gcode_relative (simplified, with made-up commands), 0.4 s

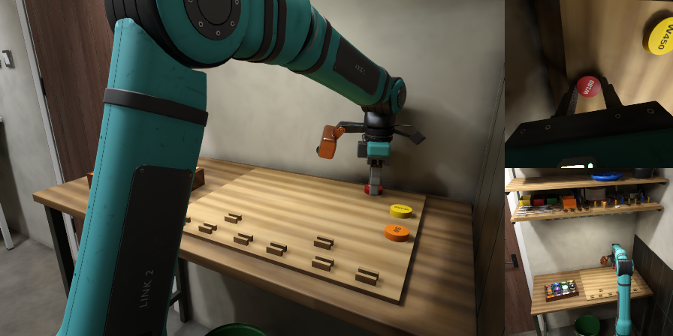R 743 -213 25, -1 0 -100, -98 -18 1, 42. Camera -65 -295 331, 84 44 -31, 46 -89 -2

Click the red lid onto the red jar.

G91 G1 X-0.9 Y1.7 Z31.5 A0.1 B0.1 C0.0 S31.7
